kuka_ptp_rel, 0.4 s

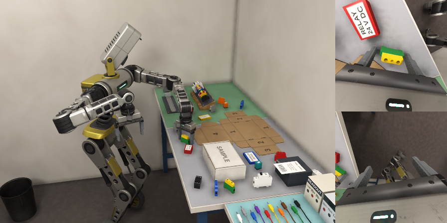R joints 106 79 -89 130 -77 101 -86, 312 -300 174, 0 0 -100, -67 -74 0, 110. L joints 83 4 -93 64 85 -84 129, 503 -16 19, 0 1 -100, -93 36 0, 78. Torso joints 398. Base. Camera 961 -1369 896, -35 83 -44, 93 37 -4

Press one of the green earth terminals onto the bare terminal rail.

R: PTP_REL {A1 -0.01, A2 0.05, A3 -0.01, A4 0.08, A5 -0.03, A6 -0.03, A7 0.02}
L: PTP_REL {A1 1.37, A2 0.52, A3 -0.30, A4 1.14, A5 1.20, A6 -0.42, A7 0.49}
L: GRIP(44.6)
